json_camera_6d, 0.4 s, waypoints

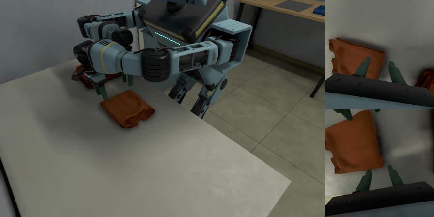R -173 -132 993, 2 85 53, -65 -39 65, 46. L -278 -63 921, 12 78 61, -65 -40 65, 52. Base. Camera 1443, 0 -74 -67
{"right": {"position": [-0.173, -0.132, 0.993], "rotation": [-0.760, 0.353, -0.546, -0.650, -0.391, 0.651], "gripper": 0.046}, "left": {"position": [-0.278, -0.063, 0.921], "rotation": [-0.751, 0.474, -0.459, -0.648, -0.401, 0.647], "gripper": 0.052}, "base": [0.000, 0.000, 0.000]}

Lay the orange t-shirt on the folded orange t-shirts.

{"right": {"position": [-0.166, -0.135, 0.995], "rotation": [-0.973, 0.062, -0.224, -0.227, -0.464, 0.856], "gripper": 0.046}, "left": {"position": [-0.281, -0.061, 0.922], "rotation": [-0.735, 0.536, -0.415, -0.652, -0.391, 0.649], "gripper": 0.046}, "base": [0.000, 0.000, 0.000]}
